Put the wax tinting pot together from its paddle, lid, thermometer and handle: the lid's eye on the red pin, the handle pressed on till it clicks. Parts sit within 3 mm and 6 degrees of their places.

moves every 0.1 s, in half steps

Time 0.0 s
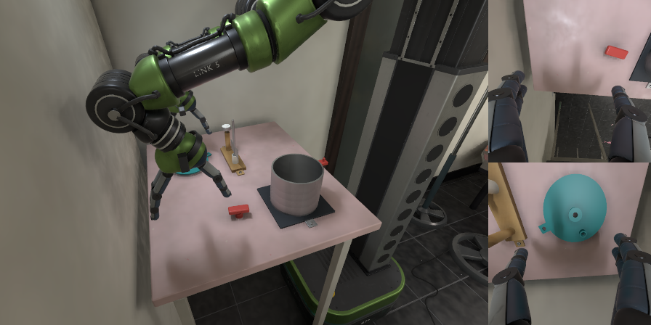C535 R444599436500600500406500467126t500425646i512574647m488574647e505513457 L466588344500600500594500533126t500575645i512426647m488426647e527497356

R504498502t500501500i500499500m500499500 L506496500
R502496494497494501500t500503501i500498501m500498501 L503498499498500504500
R501494487494486504500t500512504i500491503m500491503 L497502492498498510500
R501490472488472508500t500504500i500496500m500496500 L500516474495496522500
R503484458482458512500i500497499m500497499 L510530450491490533500
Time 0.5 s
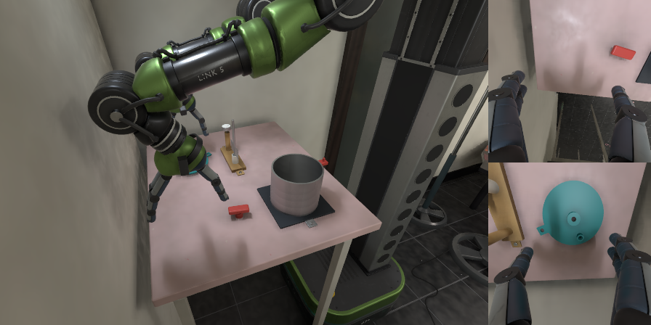C535 R444598433498600496409497459118t500433647i512567648m488567648e506514456 L464590341494600499594506534126t500575645i512426647m488426647e529500356

R507478447477444514500t500499497 L537540427488486538500
R514472441477436514500t500502499i500497499m500497499 L565542412487482540500
R520466441479432515500t500504499 L593538407486480538500
R526464444479430513500t500505500i500496500m500496500 L612528413485478535500
R532462449481430514500t500505500i500496500m500496500 L628516423485476531500
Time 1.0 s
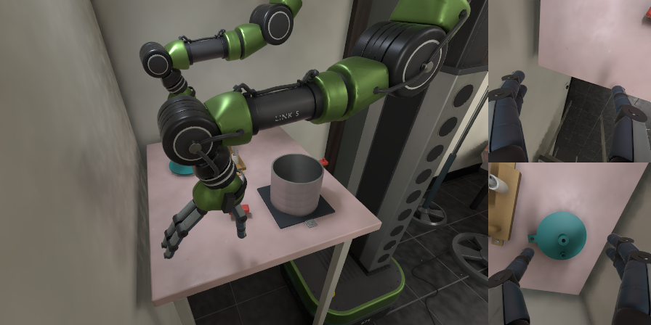C535 R446593421494598479435481427110t500436646i512563647m488563647e515521455 L478597324470595488584532544126t500575645i512426647m488426647e556525356

R537460453484428513500t500506500i500495500m500495500 L636504435487476527500
R545458460486428512500i500490500m500490500 L641494448485478524500
R549454466489428511500t500505500i500495500m500495500 L643484458486478522500
R555452473491428511500t500505500i500496500m500496500 L646474468485478520500
R561450480494426510500t500506500i500495500m500495500 L645466476486478518500
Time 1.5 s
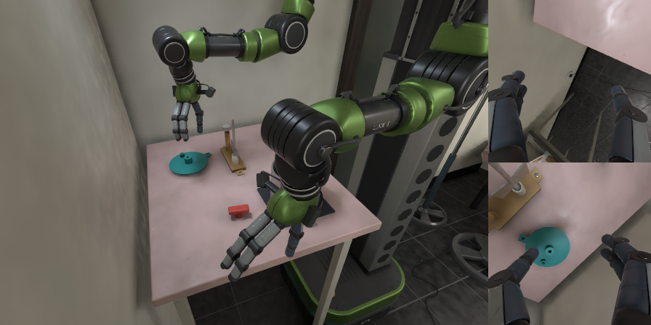C535 R455584413499595469478470407094t500444645i512555647m488555647e526527456 L504595314459587475571548552126t500575645i512426647m488426647e586538364

R564450486496426509500t500504500i500499500m500499500 L644456487487480516500
R570448494500426511500t500512500i500492500m500492500 L640450496487480516500
R571448502502426510500t500504500i500497500m500497500 L638442506486480514500
R574446509504426510500t500505500i500496500m500496500 L634434511486480514500
R577444519509426510500t500502500i500496500m500496500 L629428517486480512500
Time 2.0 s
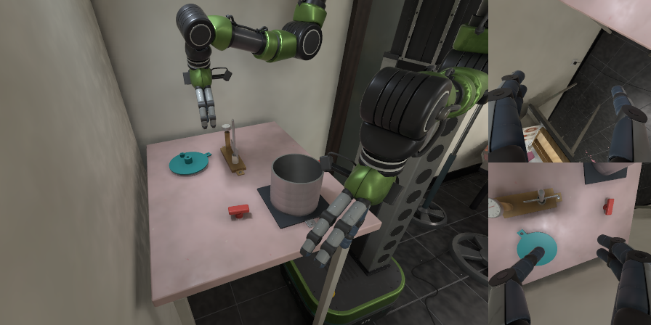C535 R468574413508596472527471408079t500453646i512549647m488549647e538533459 L531585313454580461558560556126t500575645i512426647m488426647e610539379

R578442526511428509500 L625422522486480512500
R579442535513428510500i500500499m500500499 L609428524488482508500
R578444541516430509500t500513499i500492500m500492500 L586438523491484507500
R568454544516438509500t500501500i500499500m500499500 L556456517
R554468538515452506500i500499500m500499500 L530476511497494503500
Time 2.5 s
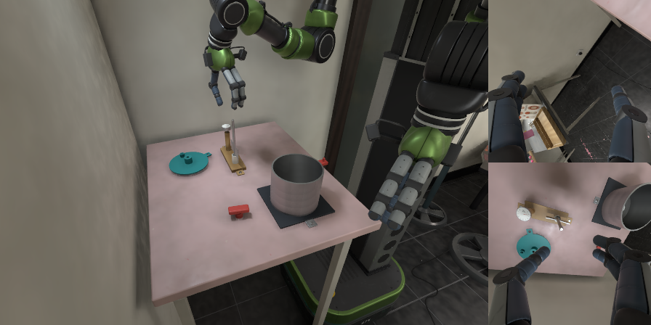C535 R483564420511598485568481429067t500459645i512543647m488543647e550537465 L549573317454575452548566557126t500575645i512426647m488426647e623535395

R535482525511468505500t500494500i500501500m500501500
hold
L503498499
hold
hold
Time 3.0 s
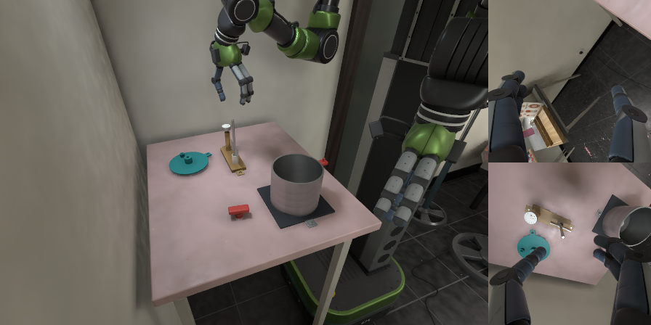C535 R486563422511599490575485435072t500455645i512544647m488544647e554538467 L550572317454574451548567557126t500575645i512426647m488426647e624534397

hold
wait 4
L503498503
R503498503
hold
hold
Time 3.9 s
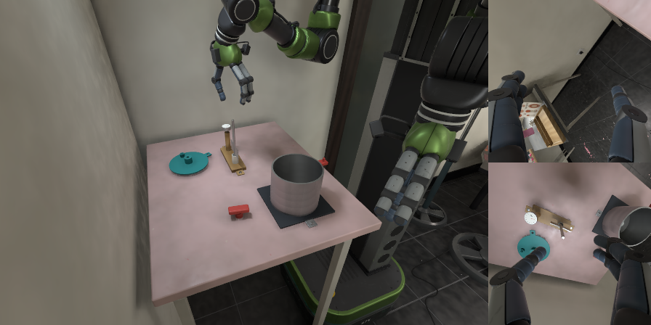C535 R486562422511599490575485435072t500455645i512544647m488544647e554538467 L550572317454574451548567557126t500575645i512426647m488426647e624534397

hold
hold
R501512503500498500500t500501500 L502500501
R500528504500496500500t500506500i500495500m500495500
R500554506500488500500t500504500i500497500m500497500
R498574510500484500500t500505500i500495500m500495500
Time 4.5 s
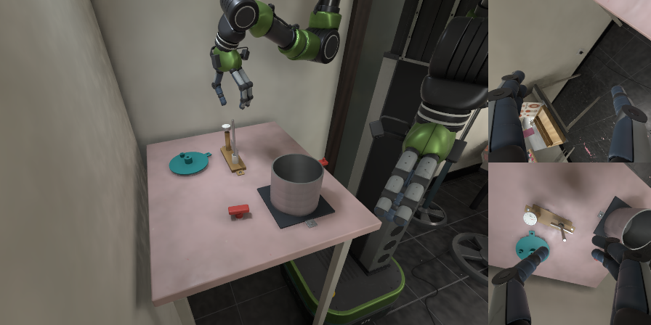C535 R486567423512599491577485438065t500459645i512541647m488541647e555538468 L550572317454574451548567557126t500575645i512426647m488426647e625534397

R499582508500484500500t500504500i500495500m500495500
R500578506499488502500t500513498i500490499m500490499
R500562504499492502500t500502500i500497500m500497500
R501548503
R504530502
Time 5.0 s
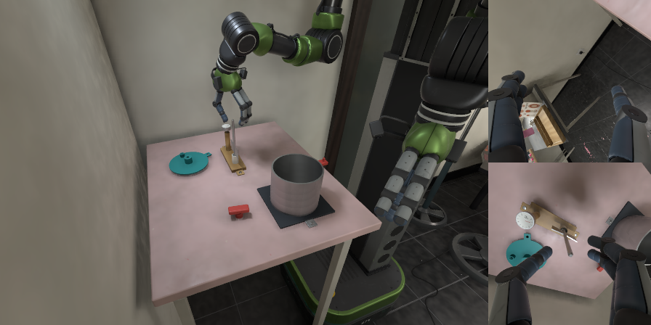C535 R485581424512599492581485443054t500464645i512535647m488535647e558539471 L550572317454574451548567557126t500575645i512426647m488426647e624534397

R502516501
hold
hold
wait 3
Rt500505500i500495500m500495500
hold
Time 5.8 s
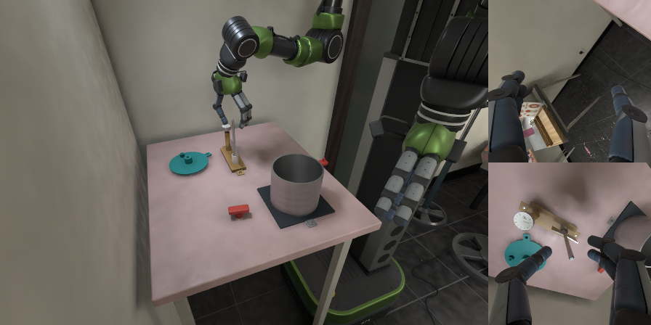C535 R485582424512599492581485444051t500465645i512534647m488534647e559539472 L550572317454574451548567557126t500575645i512426647m488426647e624534397

Rt500505500i500495500m500495500
Rt500505500i500495500m500495500
Rt500505500i500495500m500495500
Rt500505500i500495500m500495500
Rt500505500i500495500m500495500
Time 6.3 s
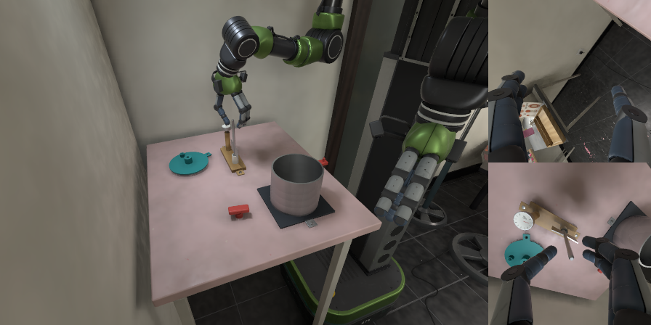C535 R485582424512599492581485444037t500473645i512526647m488527647e559539472 L550572317454574451548567557126t500575645i512426647m488426647e624534397

Rt500505500i500495500m500495500
Rt500505500i500495500m500495500
Rt500505500i500495500m500495500
Rt500505500i500495500m500495500
Rt500505500i500495500m500495500
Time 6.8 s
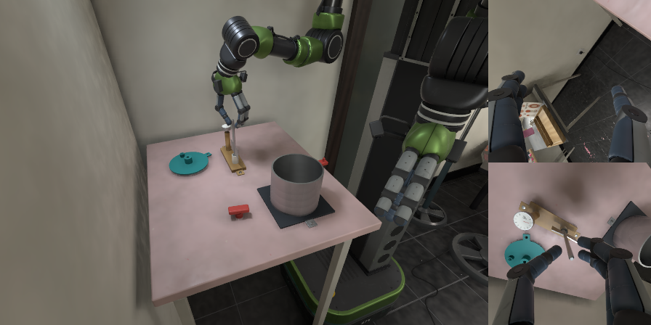C535 R485582424512599492581485444022t500480645i512519647m488519647e559539472 L550572317454574451548567557126t500575645i512426647m488426647e624534397

Rt500505500i500495500m500495500
Rt500505500i500495500m500495500
Rt500505500i500495500m500495500
Rt500505500i500495500m500495500
Rt500505500i500495500m500495500
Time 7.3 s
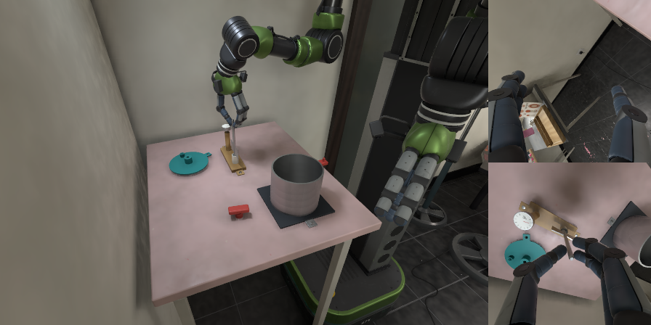C535 R485582424512599492581485444007t500488645i512512647m488512647e559539472 L550572317454574451548567557126t500575645i512426647m488426647e624534397

Rt500505500i500495500m500495500
Rt500505500i500494500m500494500
Rt500501500i500494500m500499500
Rt500502499i500498499m500497498
Rt500506497i500498498m500494497
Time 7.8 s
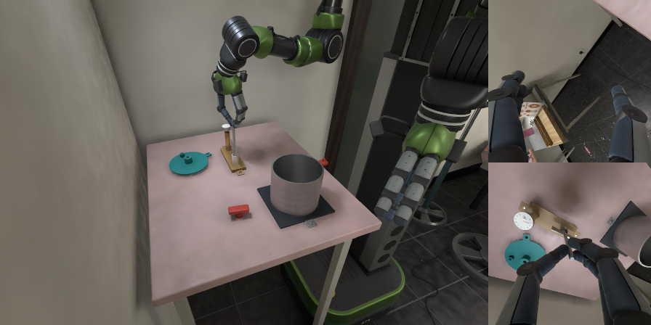C535 R485582424512599492581485444000t500491646i512505646m488510647e559539472 L550572317454574451548567557126t500575645i512426647m488426647e624534397

Rt500510495i500496497m500491496
Rt500509496
Ri500496498m500490496
hold
hold
R502486501i500498499
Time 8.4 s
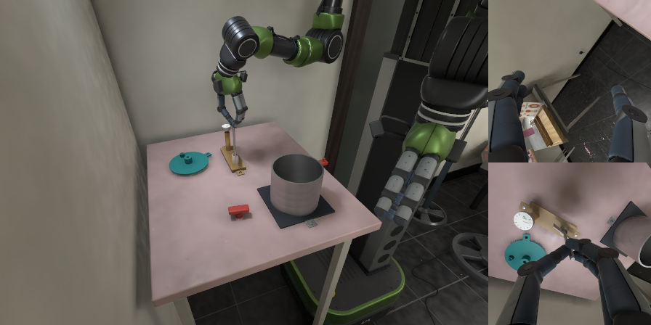C535 R485582424512599492581485444000t500493644i512503644m488509647e559539472 L550572317454574451548567557126t500575645i512426647m488426647e624534397

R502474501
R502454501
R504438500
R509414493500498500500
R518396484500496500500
